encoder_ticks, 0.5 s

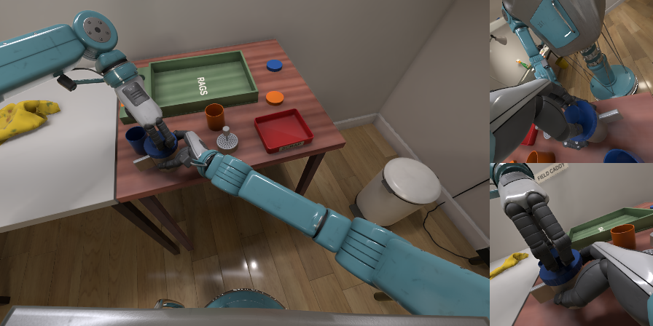R joints 40 -1 -63 80 2 -28 100, 494 211 43, 1 90 -44, 100 -1 -1, 62, tips 15 9 125, 21 85 126, 4 87 125. L joints 88 41 -85 74 119 -90 -98, 492 215 100, 0 0 -100, 65 76 0, 31, tips 10 -23 124, 24 -68 125, 4 -72 125. Torso joints 251. Camera 160 1 512, 55 1 -84, 2 -100 0
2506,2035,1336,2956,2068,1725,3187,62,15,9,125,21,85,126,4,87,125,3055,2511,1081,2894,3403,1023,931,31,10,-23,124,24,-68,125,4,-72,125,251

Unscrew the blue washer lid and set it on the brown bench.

2496,2028,1345,2956,2049,1722,3191,47,19,56,112,20,54,120,4,69,122,3037,2691,1061,3148,3310,1390,1447,16,25,-60,109,20,-45,116,4,-57,120,251
